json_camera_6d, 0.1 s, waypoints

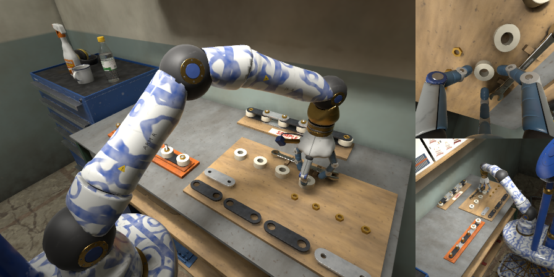R 289 101 671, 8 81 58, 62 -49 61, 52, tips 0 -34 146, 29 17 147, -29 17 147. Base. Camera 542, -7 -81 -58
{"arm": {"position": [0.289, 0.101, 0.671], "rotation": [-0.777, -0.312, 0.547, 0.625, -0.493, 0.606], "gripper": 0.052, "thumb": [0.000, -0.034, 0.146], "index": [0.029, 0.017, 0.147], "middle": [-0.029, 0.017, 0.147]}, "base": [0.000, 0.000, 0.000]}

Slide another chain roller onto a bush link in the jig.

{"arm": {"position": [0.289, 0.116, 0.681], "rotation": [-0.778, -0.312, 0.545, 0.623, -0.493, 0.608], "gripper": 0.052, "thumb": [0.000, -0.034, 0.146], "index": [0.029, 0.017, 0.147], "middle": [-0.029, 0.017, 0.147]}, "base": [0.000, 0.000, 0.000]}
